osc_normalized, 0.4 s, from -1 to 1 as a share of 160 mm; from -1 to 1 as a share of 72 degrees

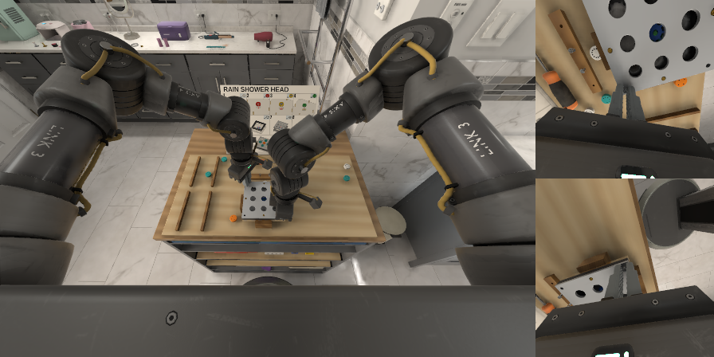R 376 -51 89, 0 0 -100, -99 12 0, 8. L 507 79 90, 0 -1 -100, -85 52 0, 8. Base. Head 0 54. Camera 123 0 647, 58 0 -81, 0 -100 0

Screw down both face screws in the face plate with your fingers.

[0.002, 0.000, 0.000, -0.007, -0.002, -0.690, 0.91, -0.002, 0.001, -0.001, -0.002, -0.002, -0.678, 0.91, 0.000, 0.000, 0.000, 0.000, 0.000]
